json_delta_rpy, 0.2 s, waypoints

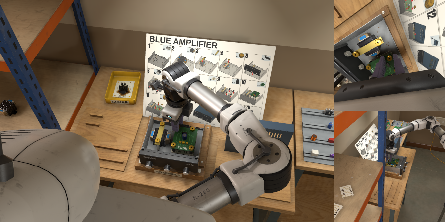R 717 -46 89, 1 1 -100, 97 -24 0, 23. Base. Camera 75 -190 961, 61 17 -77, 21 -98 -4

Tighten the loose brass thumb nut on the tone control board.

{"arm": {"position": {"x": -0.8, "y": -0.1, "z": -0.1}, "rotation": {"roll": -0.3, "pitch": 0.0, "yaw": 27.2}}}
